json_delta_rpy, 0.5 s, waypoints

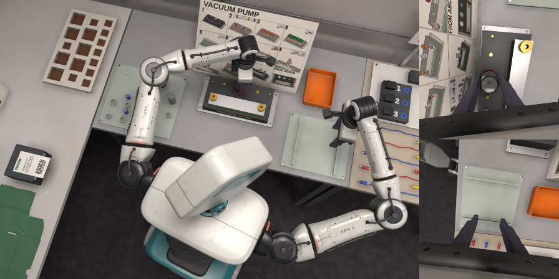R 490 -277 982, 0 0 -100, 98 22 0, 56. L 546 106 939, 0 0 -100, -90 -43 0, 49. Base. Camera -69 -76 2267, 26 14 -96, 45 -89 -1

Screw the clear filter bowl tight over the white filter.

{"right": {"position": {"x": 0.0, "y": 0.0, "z": -0.1}, "rotation": {"roll": 0.1, "pitch": 0.0, "yaw": 0.0}}, "left": {"position": {"x": -0.2, "y": -0.4, "z": -0.3}, "rotation": {"roll": 0.2, "pitch": -0.4, "yaw": 0.1}, "grip": 0.24}}
